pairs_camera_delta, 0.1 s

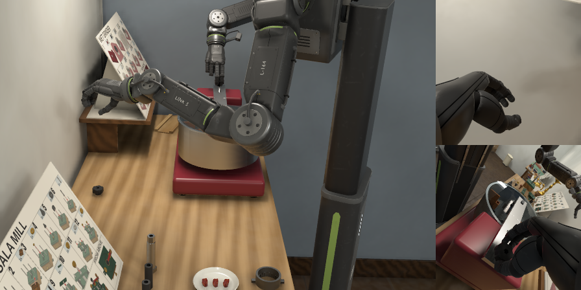R 3 -216 1840, -4 91 40, 1 40 -91, 27, tips 13 20 105, 20 60 106, 6 59 106, -8 34 55, -18 33 50. L -310 -98 1405, -57 64 52, 73 69 -5, 22, tips 12 -22 104, 18 -57 106, 3 -57 106, -11 -58 102, -23 -59 92. Base. Camera 795, 5 -91 -40

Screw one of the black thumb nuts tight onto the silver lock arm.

R: position x=+1 y=-1 z=+1 rotation rx=-0.1 ry=+11.1 rz=+4.7 grip=-17 thumb thumb_x=+1 thumb_y=+19 thumb_z=-6 index index_x=-2 index_y=-11 index_z=-3 middle middle_x=-1 middle_y=-6 middle_z=-3 ring ring_x=-1 ring_y=+0 ring_z=-3 little little_x=+0 little_y=+0 little_z=-2 | L: position x=+1 y=-1 z=+0 index index_x=+0 index_y=+0 index_z=+0 middle middle_x=+0 middle_y=+0 middle_z=+0 little little_x=-1 little_y=+0 little_z=+0 | base forward=+0 left=+0 turn_left=+0.0
